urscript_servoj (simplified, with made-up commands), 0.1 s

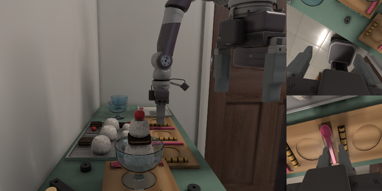R joints 4 51 30 85 0 15 18, 448 -217 43, 0 0 -100, -37 -93 0, 21. L joints 0 32 22 86 0 40 0, 495 187 220, 0 0 -100, 0 -100 0, 94. Torso joints 807. Base. Camera 797 450 272, -38 -91 -18, -92 38 1
right: servoj([0.0730, 0.8930, 0.5188, 1.4765, -0.0016, 0.2549, 0.3126])
right: rq_move(199)
left: servoj([-0.0059, 0.5559, 0.3886, 1.5014, -0.0012, 0.6955, 0.0068])
left: rq_move(0)
set_torso([0.807])
set_base([0.000, 0.000, 0.0000])

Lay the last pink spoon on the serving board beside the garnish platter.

right: servoj([0.2145, 0.8739, 0.5128, 1.4822, 0.0000, 0.2754, 0.4322])
left: servoj([-0.0065, 0.5564, 0.3883, 1.5007, -0.0018, 0.6959, 0.0079])
set_base([0.000, 0.000, 0.0002])
